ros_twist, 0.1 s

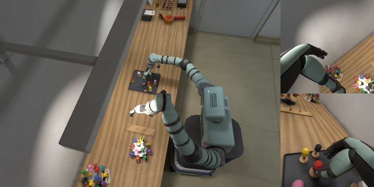R 515 -464 96, -23 30 -93, 79 61 0, 37, tips 12 15 105, 18 64 105, 3 64 106. L 486 111 641, 0 0 -100, -100 0 0, 81, tips 13 10 103, 18 -89 104, 3 -90 105. Base. Camera 405 470 1498, 11 -49 -87, -99 -11 -6

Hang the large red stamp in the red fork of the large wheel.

right_twist: {linear: {x: -0.015, y: 0.038, z: -0.092}, angular: {x: -0.07, y: 0.02, z: 0.00}}
right_gripper: {position: 0.037}
right_thumb: {thumb_x: 0.000, thumb_y: 0.000, thumb_z: 0.000}
right_index: {index_x: 0.000, index_y: 0.000, index_z: 0.000}
right_middle: {middle_x: 0.000, middle_y: 0.000, middle_z: 0.000}
left_twist: {linear: {x: 0.000, y: 0.000, z: 0.000}, angular: {x: 0.00, y: 0.00, z: 0.00}}
left_gripper: {position: 0.081}
left_thumb: {thumb_x: 0.000, thumb_y: 0.000, thumb_z: 0.000}
left_index: {index_x: 0.000, index_y: 0.000, index_z: 0.000}
left_middle: {middle_x: 0.000, middle_y: 0.000, middle_z: 0.000}
cmd_vel: {linear: {x: 0.000, y: 0.000}, angular: {z: 0.00}}
